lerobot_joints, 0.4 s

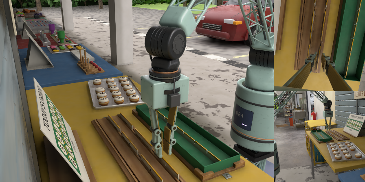R joints -21 43 88 0 50 111, 830 309 64, -1 0 -100, -100 -1 1, 20. Torso joints 24. Camera 1198 912 532, -39 -85 -36, -91 42 -1
{"j1.pos": -21.1, "j2.pos": 42.5, "j3.pos": 87.7, "j4.pos": 0.0, "j5.pos": 50.4, "j6.pos": 110.8, "grip.pos": 11, "t1.pos": 23.6}

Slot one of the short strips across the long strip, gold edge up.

{"j1.pos": -21.0, "j2.pos": 42.6, "j3.pos": 88.4, "j4.pos": 0.4, "j5.pos": 49.0, "j6.pos": 110.5, "grip.pos": 11, "t1.pos": 23.6}
